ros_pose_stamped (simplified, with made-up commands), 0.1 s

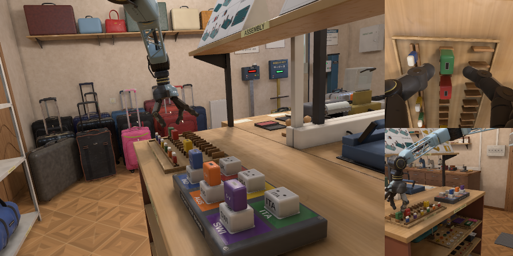R 835 191 99, 6 -3 -100, 94 -34 6, 45, tips 0 -35 176, 30 125 157, 0 33 178, -30 125 157. Camera 247 -771 304, 58 78 -21, 79 -61 -9
pose: {position: {x: 0.8346, y: 0.1915, z: 0.0995}, orientation: {x: 0.818, y: 0.575, z: 0.017, w: 0.027}}
gripper: {position: 0.0451}
thumb: {thumb_x: 0.0000, thumb_y: -0.0351, thumb_z: 0.1759}
index: {index_x: 0.0303, index_y: 0.1247, index_z: 0.1568}
middle: {middle_x: 0.0000, middle_y: 0.0334, middle_z: 0.1779}
ring: {ring_x: -0.0303, ring_y: 0.1250, ring_z: 0.1568}

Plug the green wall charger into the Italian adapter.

pose: {position: {x: 0.8341, y: 0.1911, z: 0.0967}, orientation: {x: 0.817, y: 0.575, z: 0.017, w: 0.027}}
gripper: {position: 0.0454}
thumb: {thumb_x: 0.0000, thumb_y: -0.0351, thumb_z: 0.1756}
index: {index_x: 0.0303, index_y: 0.1245, index_z: 0.1570}
middle: {middle_x: 0.0000, middle_y: 0.0330, middle_z: 0.1780}
ring: {ring_x: -0.0303, ring_y: 0.1245, ring_z: 0.1573}
